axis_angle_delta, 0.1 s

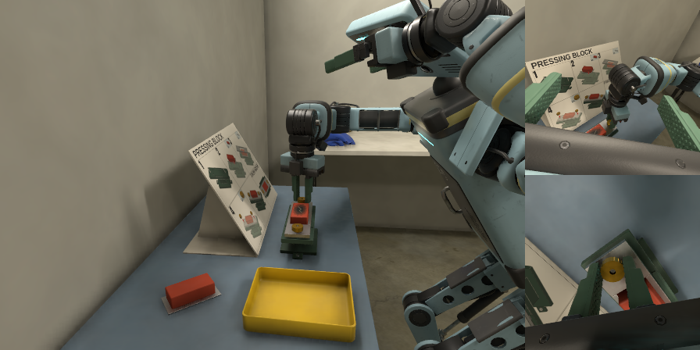R 488 62 893, -1 0 -100, -94 35 0, 25. L 369 243 1233, 71 -66 -25, -69 -72 -3, 110. Base. Camera 387 916 1229, 23 -93 -30, -97 -23 -3

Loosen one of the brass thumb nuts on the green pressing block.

right position: 0.1 -0.1 0.0; rotation: -0.28 -0.35 -0.89 1.1; gripper: 1.9
left position: 0.0 0.0 0.0
